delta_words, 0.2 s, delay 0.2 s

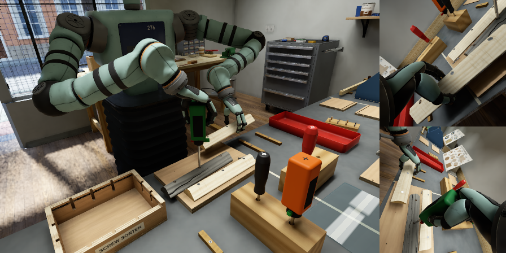R 10 247 550, -1 100 9, 100 1 5, 36, tips 22 16 104, 17 65 105, 3 64 105. L 146 368 751, 0 100 0, -61 0 79, 42, tips 13 -10 105, 18 -65 105, 4 -65 105. Base. Camera 1251, -2 43 90, 100 5 0

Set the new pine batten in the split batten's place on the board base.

R left 2 up 24 tipaway 0 close 15t498523493i500482496m500494498 L right 0 tipaway 0 close 15t503470493i499519496m500512497 B500500500
